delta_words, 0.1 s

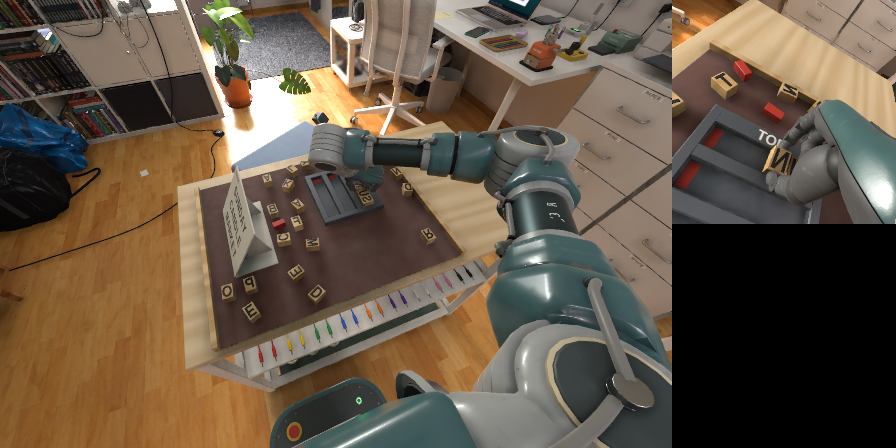R 62 505 492, -8 98 19, 93 1 36, 14, tips 15 26 124, 15 66 125, 7 44 63, -10 42 56, -22 42 51. Base. Camera 550, 0 81 58, 100 0 0

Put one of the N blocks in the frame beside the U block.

R right 2 down 5 near 3 close 14t501514497i502487497m500500500r500499500l501499501 B500500500
